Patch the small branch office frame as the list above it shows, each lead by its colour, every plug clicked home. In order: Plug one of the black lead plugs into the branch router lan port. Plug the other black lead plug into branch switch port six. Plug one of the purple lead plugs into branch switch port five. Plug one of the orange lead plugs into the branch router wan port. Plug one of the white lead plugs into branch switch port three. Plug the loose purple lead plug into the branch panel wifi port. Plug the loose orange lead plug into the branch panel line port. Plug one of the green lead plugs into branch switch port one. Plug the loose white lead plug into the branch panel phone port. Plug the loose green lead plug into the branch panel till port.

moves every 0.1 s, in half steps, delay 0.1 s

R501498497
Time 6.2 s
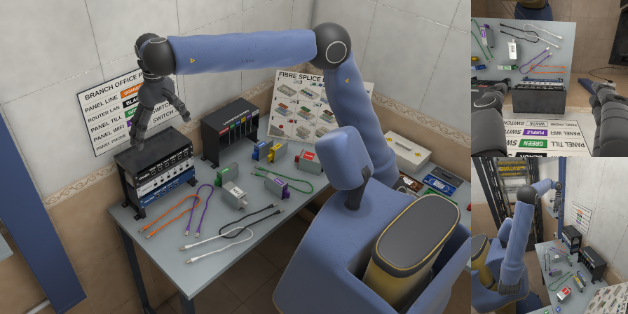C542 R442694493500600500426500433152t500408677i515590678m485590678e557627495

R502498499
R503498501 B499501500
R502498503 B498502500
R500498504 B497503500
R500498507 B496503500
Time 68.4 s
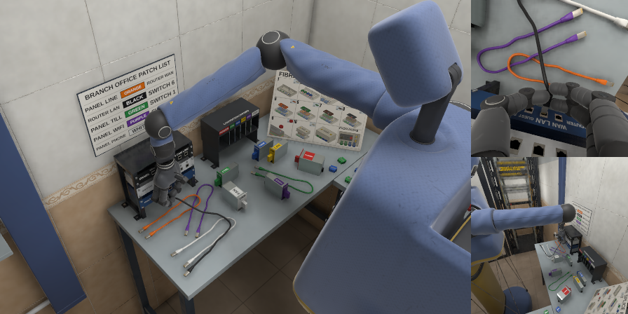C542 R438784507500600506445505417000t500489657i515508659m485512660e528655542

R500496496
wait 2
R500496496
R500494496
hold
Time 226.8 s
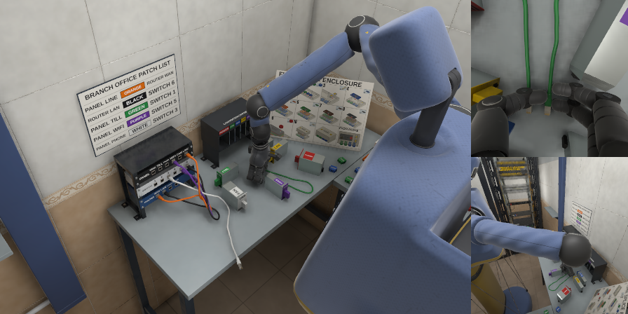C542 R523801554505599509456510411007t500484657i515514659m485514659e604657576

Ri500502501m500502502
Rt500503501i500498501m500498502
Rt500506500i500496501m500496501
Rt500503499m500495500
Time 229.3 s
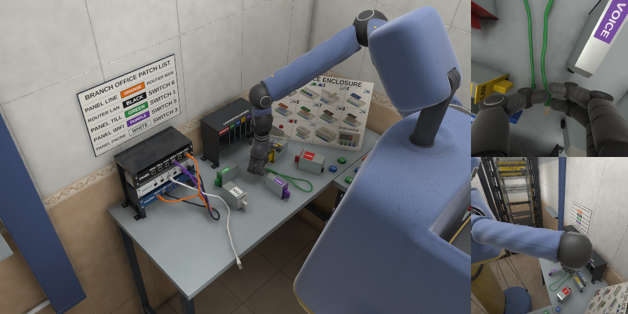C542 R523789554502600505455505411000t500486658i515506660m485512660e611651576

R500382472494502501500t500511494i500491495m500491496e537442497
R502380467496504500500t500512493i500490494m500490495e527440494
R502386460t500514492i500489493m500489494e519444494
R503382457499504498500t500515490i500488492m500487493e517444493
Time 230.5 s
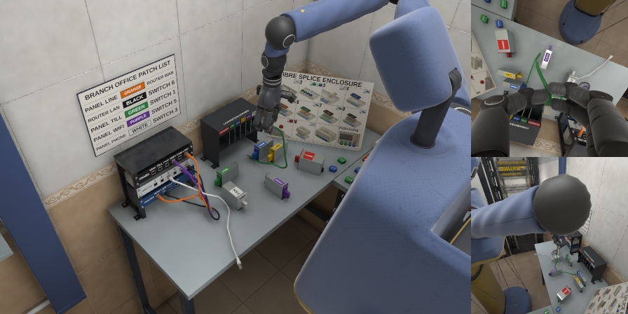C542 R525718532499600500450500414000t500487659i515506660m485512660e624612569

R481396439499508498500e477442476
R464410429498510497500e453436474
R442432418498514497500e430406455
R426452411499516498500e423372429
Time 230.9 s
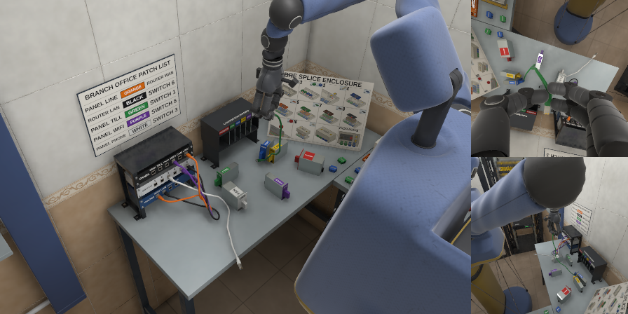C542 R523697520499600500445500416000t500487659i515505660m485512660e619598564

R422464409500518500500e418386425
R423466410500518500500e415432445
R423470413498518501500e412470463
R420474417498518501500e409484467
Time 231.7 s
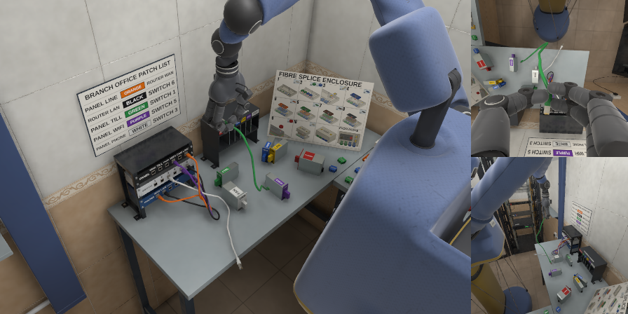C542 R489685486501600500425501433000t500487659i515505660m485512660e579571541

R400510430501518502500e397516457
R400512435499518503500e402518454
R401514437499518503500e403522452
R403512436501518502500e406522448
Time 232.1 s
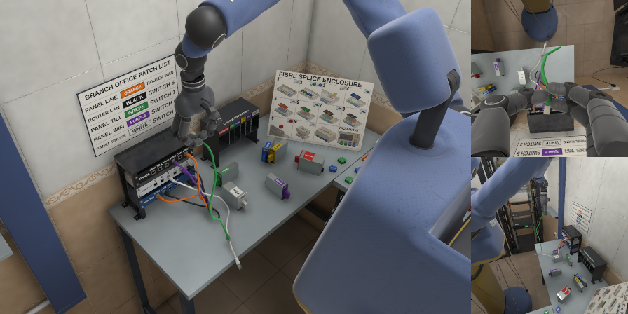C542 R468687471501600500417501444000t500487659i515506660m485513660e556573530

R408512440501518502500e414524446
R415512445499516503500e425522449
R427510452499514503500
R440506460501512502500
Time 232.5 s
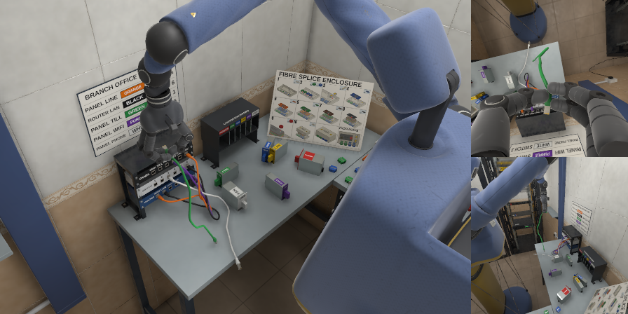C542 R449690459501600500411501455000t500487659i515506660m485513660e537577517

R454506469501508502500
R465504476501506502500t500514491i500489493
R482500485t500510494i500491495m500490495
Rt500507496i500494497m500493497
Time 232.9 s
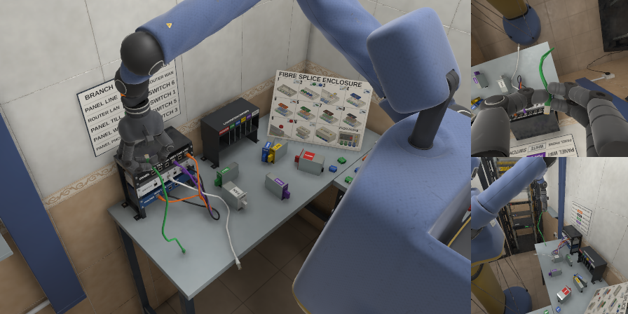C542 R438692452501600500408501461000t500487659i515506660m485513660e528580510

R501496497
R502498499498500501500
hold
hold
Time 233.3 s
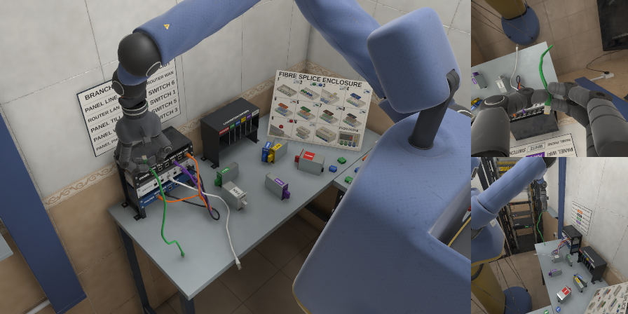C542 R437692452500600500408500462000t500487659i515506661m485513661e527580510

hold
R515508494500506500500
R532520491500510500500
R550534490500516500500e510518529
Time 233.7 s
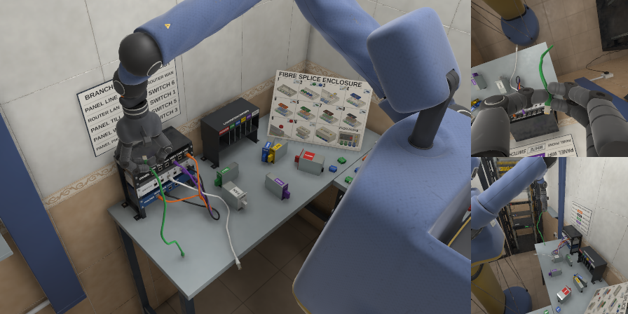C542 R438692452500600500407500463000t500487659i515506661m485513661e528581511

R563544489500522500500
R575556487502526499500
R579568489499528498500t500509495i500493496m500491496
R561586497499524498500t500511493i500491494m500490495e500558544
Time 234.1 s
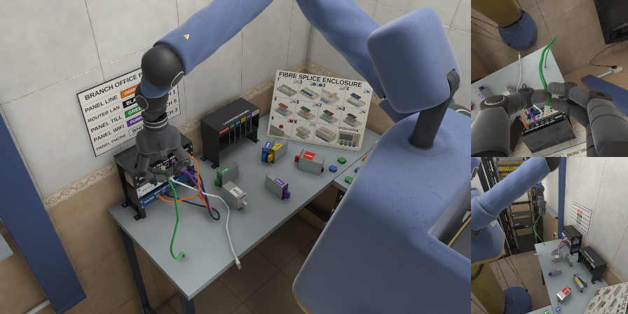C542 R450702450500600500403500477000t500487659i515506661m485513661e530585518

R533596509499518498500t500512492i500490494m500489494e488564532
R498602517501510497500t500511493i500491494m500490495e475568521
R473600525500504500500t500512492i500490494m500489494e468572512
R457596529t500513492m500488494e467568507
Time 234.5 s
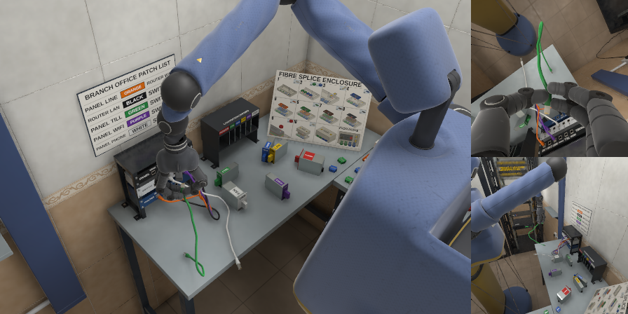C542 R458721452500600500400500491000t500487659i515505661m485513661e528598525

R456592532501498502500t500515491i500488493m500487493e471566505
R458584531t500515490i500488492m500486493e473560502
R462576526501498502500e478554501
R468564521i500487492
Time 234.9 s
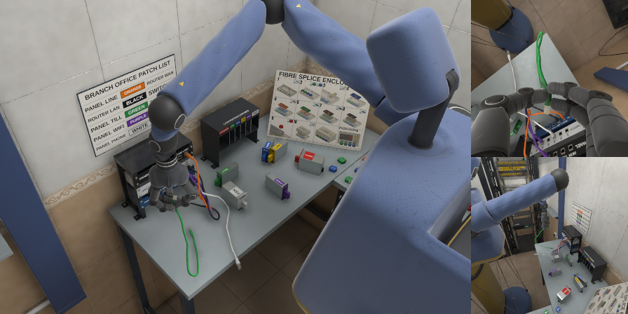C542 R449742459501600500400501490000t500487659i515505661m485512661e522612526

R472554520501498502500
R478542515m500486492
R483532510t500516490
R490516503t500514491i500488493m500487493
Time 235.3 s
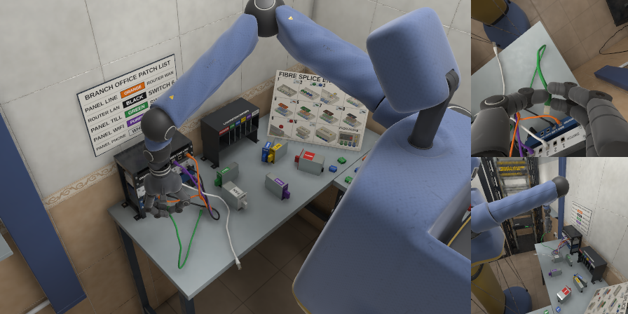C542 R443754464501600500401500489000t500487659i515505661m485512661e518620526

Rt500511494i500491495m500490495
Rt500508495i500494496m500493496
hold
R501498497
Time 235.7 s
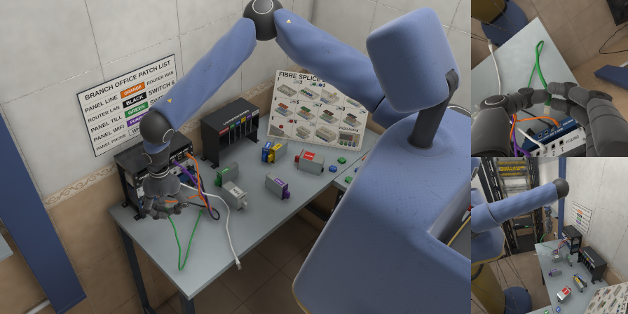C542 R442756465500600500401500489000t500487659i515505661m485512661e518622526

hold
R501500497
R501500497
hold
R501498497
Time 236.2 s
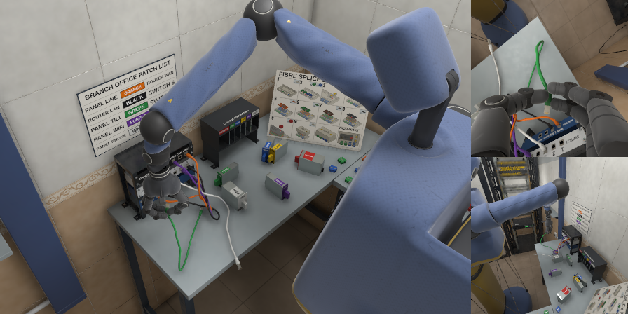C542 R442756465500600500401500489000t500487659i515505661m485513661e518622526

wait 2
R506482494
R511462491e509474499
R515442487500498500500e513460499
R521428484e519452501
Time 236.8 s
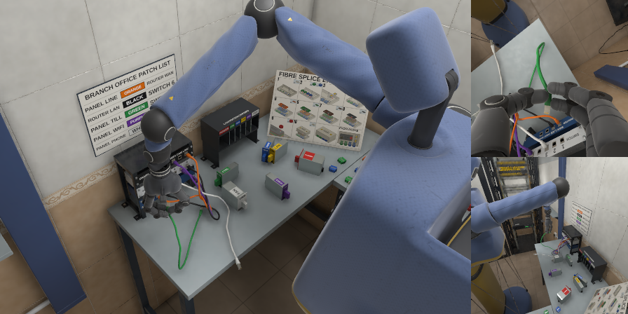C542 R443753465500600500401500489000t500487659i515505661m485513661e519619526

R527412482500498500500e523446500
R529400479499498498500t500509495i500493496m500492496e528442500
R531394478499496498500t500510494i500492495m500490495e532436500
R531394478t500512493i500490494m500489494e533436497
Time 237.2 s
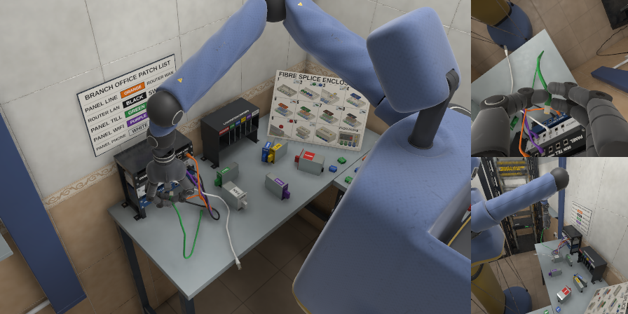C542 R448736461499600500401499488000t500487659i515505661m485513661e524607527

R529394479501498497500t500513492i500489493m500488494e535436496
R531396478501498497500t500514491i500488493m500487493e535438494
R531396478499496498500t500516490i500487492m500486492e537438493
R529396479
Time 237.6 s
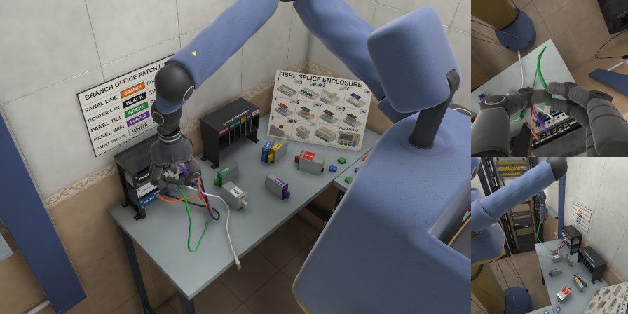C542 R455714457499600500401499485000t500487659i515505661m485512661e532593526

R528404480499498498500
R524414482501498497500
R519426485501498497500e525458488
R516436484e525460488
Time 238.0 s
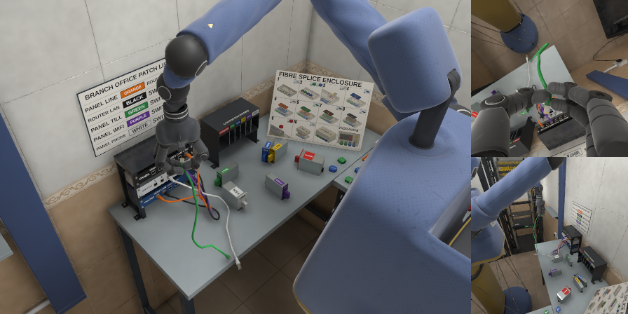C542 R461694454499600500401499484000t500487659i515505661m485512661e540581524

R514452488e527454482
R510462490e527450475
R507478492500498500500t500514491i500488493m500487493e517466481
Rt500511493i500491494m500490495
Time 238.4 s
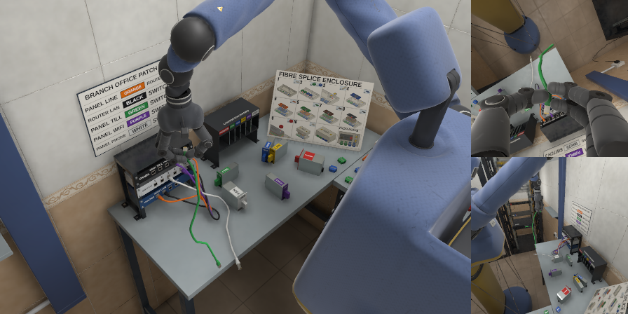C542 R464683452500600500401500483000t500487659i515505661m485512661e546571520

Rt500508495i500493496m500493496
R497498499
hold
hold
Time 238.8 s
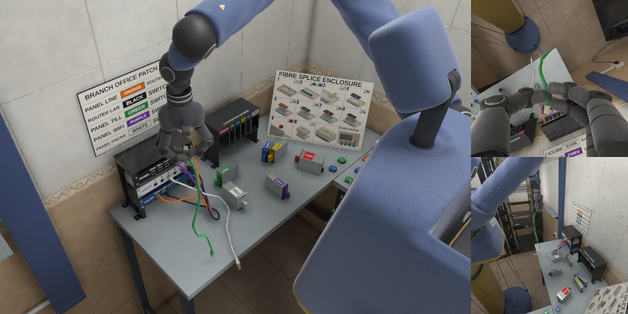C542 R464683452500600500402500482000t500487659i515505661m485513661e547569519

hold
R500496493
hold
hold
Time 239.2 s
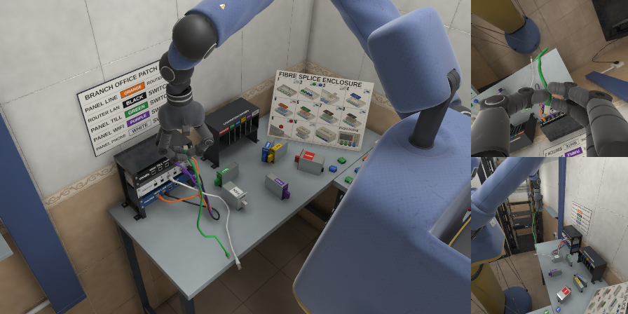C542 R464682451500600500402500482000t500487659i515506661m485513661e547569519

hold
hold
hold
hold
